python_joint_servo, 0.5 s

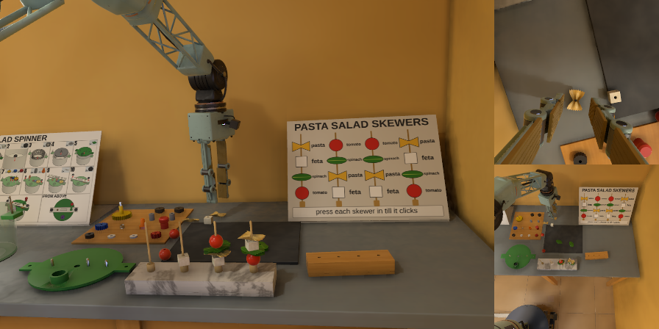R joints -38 56 66 0 58 95, 801 611 76, 0 -1 -100, -83 -55 1, 45. Torso joints 155. Base. Camera 405 -496 404, 40 89 -21, 90 -42 -6
arm.servo_j([-0.671, 0.979, 1.158, -0.002, 1.012, 1.656])
arm.gripper.move(0.045)
torso.move(0.155)
base.move(0.000, 0.000, 0.000)

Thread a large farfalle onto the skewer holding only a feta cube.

arm.servo_j([-0.670, 1.014, 1.177, 0.000, 0.952, 1.655])
